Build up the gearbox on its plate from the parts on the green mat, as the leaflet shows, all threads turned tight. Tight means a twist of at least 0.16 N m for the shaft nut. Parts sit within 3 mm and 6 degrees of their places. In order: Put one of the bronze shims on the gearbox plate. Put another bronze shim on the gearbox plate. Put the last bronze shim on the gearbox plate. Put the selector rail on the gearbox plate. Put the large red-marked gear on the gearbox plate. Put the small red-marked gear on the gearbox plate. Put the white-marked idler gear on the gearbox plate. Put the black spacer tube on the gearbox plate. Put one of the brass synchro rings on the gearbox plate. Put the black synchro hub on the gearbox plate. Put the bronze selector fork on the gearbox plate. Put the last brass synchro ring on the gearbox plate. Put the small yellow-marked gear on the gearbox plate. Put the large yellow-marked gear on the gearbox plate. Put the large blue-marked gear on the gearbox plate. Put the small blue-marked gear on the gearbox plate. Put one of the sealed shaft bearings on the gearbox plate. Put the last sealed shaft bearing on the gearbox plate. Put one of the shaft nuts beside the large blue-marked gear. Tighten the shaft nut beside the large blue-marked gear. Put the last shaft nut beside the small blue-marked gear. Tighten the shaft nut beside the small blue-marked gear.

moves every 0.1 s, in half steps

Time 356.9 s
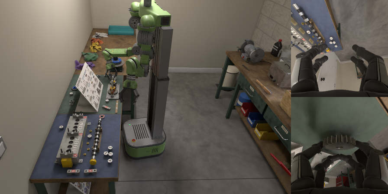C535 R425790737523595479579495561074t519455646i518545647m482505641r482495641e486713742 L477722544491592463597500475064t518540646i518460647m482460646r482540647e499708628

Ri502440474
Rt499543488i502440474
Ri502440474
Ri502440474
Ri502440474
Ri502440474
Ri502440474
Ri502440474
Ri502440474
Ri502440474
Ri502440474
Ri502440474
Ri502440474
Ri502440474
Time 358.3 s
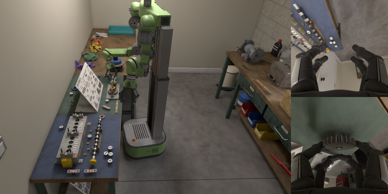C535 R425790737523595479579495561074t519455646i518545647m482505641r482495641e486713742 L477722544491592463597500475064t518540646i518460647m482460646r482540647e499708628

R483494502i502440474
R452494503499500499500i502440474
R423494502i502440474
R413494503501500501500i502440474
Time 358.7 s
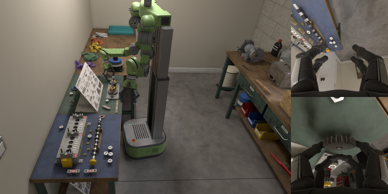C535 R416790737524595479579494561074t519455646i518545647m482505641r482495641e476714743 L477722544491592463597500475064t518540646i518460647m482460646r482540647e499708628

R415494502505500506500i502440474
R422490500511500509500i502440474
R439488498516498512500i502440474
R458488498523498517500i502440474
